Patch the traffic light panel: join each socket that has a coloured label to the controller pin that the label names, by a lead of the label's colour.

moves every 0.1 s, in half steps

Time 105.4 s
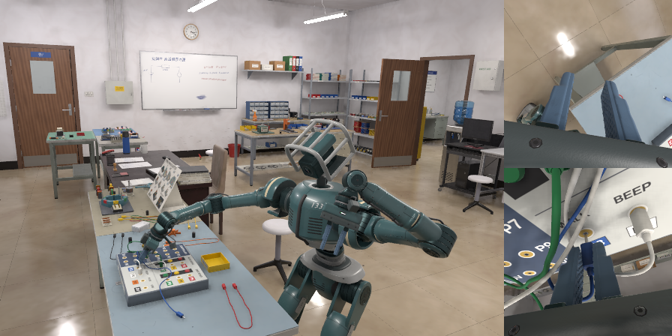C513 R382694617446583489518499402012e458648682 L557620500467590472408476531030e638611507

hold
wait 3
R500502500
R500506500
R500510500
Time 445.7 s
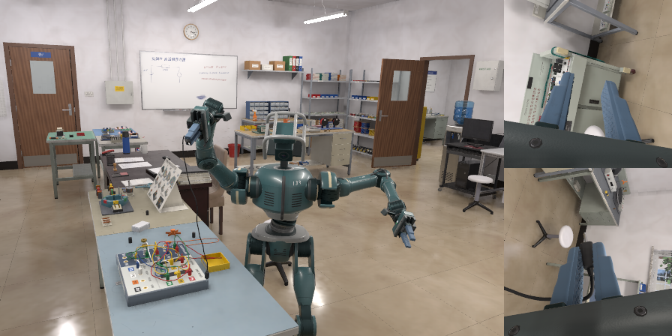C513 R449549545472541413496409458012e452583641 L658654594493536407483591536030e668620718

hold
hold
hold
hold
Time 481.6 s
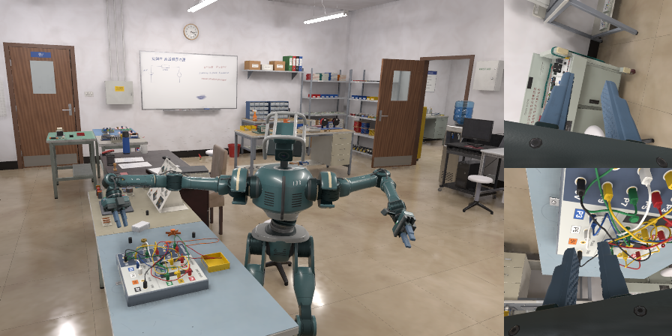C513 R360662639536583457566510574021e405626699 L658654594493536407483591536030e668620718

hold
hold
R500500500
hold
B501501497
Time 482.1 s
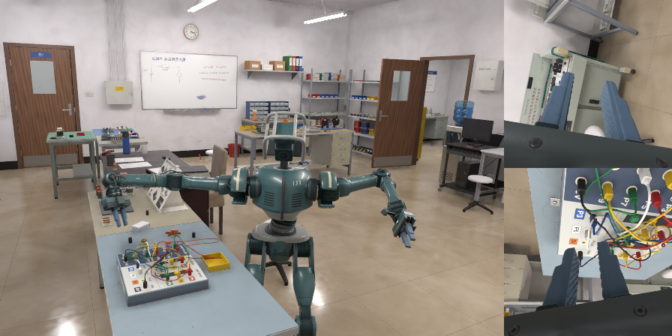C513 R360662639535583458566510574021e405626699 L658654594493536407483591536030e668620718

B504504490
R500500500 B508509479
B512515467
B516519455
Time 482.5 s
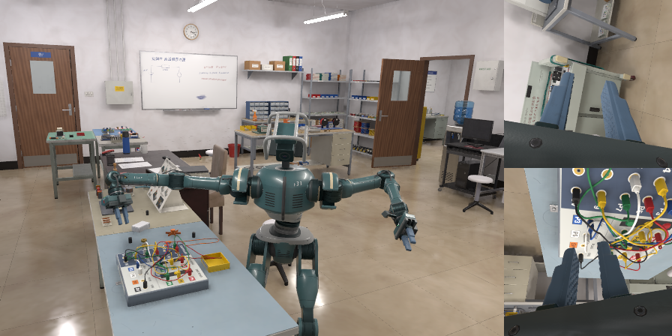C513 R359662645533583456569510571021e408626704 L656654586490536407484592537030e671620708

B520523446
B523526438
B526528431
B528530425
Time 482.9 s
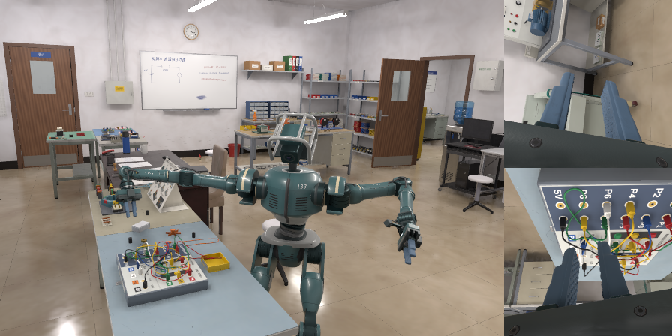C513 R362662670524583450582510556021e420626717 L641654555472536411492591540030e680620674

B529531423
B530532421
B530532421
B529531423
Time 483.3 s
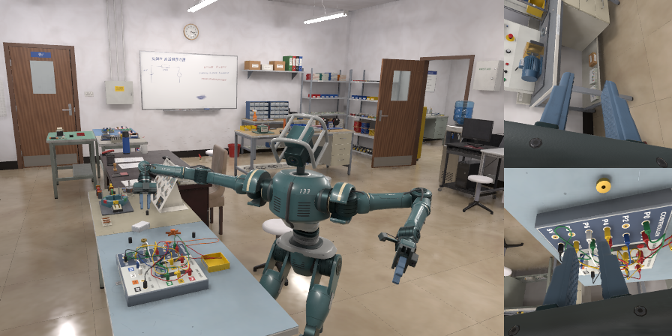C513 R371661698512583446593510536021e439626731 L616654521452536420501591540030e681620628

B528530426
B526528431
B523526438
B520522446
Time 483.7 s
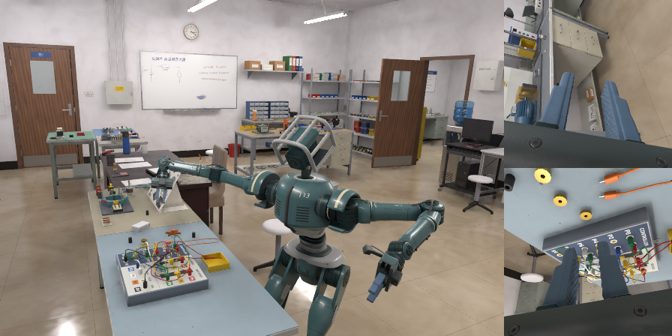C513 R384661721500583445598510516021e457626739 L587654497436536432510591539030e673620588

B516518456
B512514466
B508510478
B504505489
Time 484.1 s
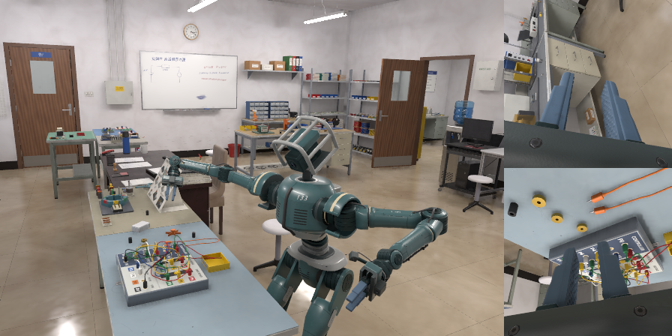C513 R393662731494583445599510505021e467626741 L570654487429536439514591538030e666620568

hold
hold
hold
hold
